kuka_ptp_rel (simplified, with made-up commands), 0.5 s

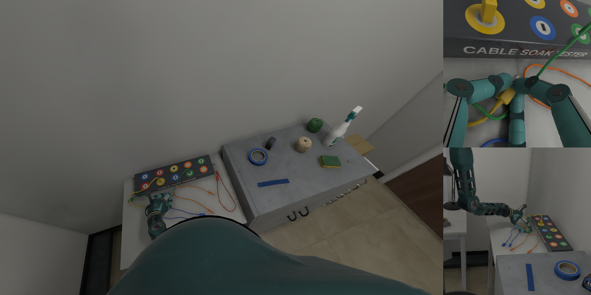R joints -47 0 73 -69 -24 -167, 476 191 29, 76 -33 -56, -42 -91 -4, 6, tips 0 -15 152, 2 1 150, -14 8 152. Torso joints 772. Base. Camera 103 -17 860, 59 -14 -79, -23 -97 0

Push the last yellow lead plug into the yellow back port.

PTP_REL {A1 0.69, A2 -0.02, A3 -0.75, A4 -1.62, A5 2.29, A6 1.03}
GRIP(0.0)
SET_thumb({thumb_x 0.0, thumb_y 4.2, thumb_z -2.7})
SET_index({index_x -4.2, index_y -2.3, index_z -3.5})
SET_middle({middle_x 4.3, middle_y -2.5, middle_z -3.0})
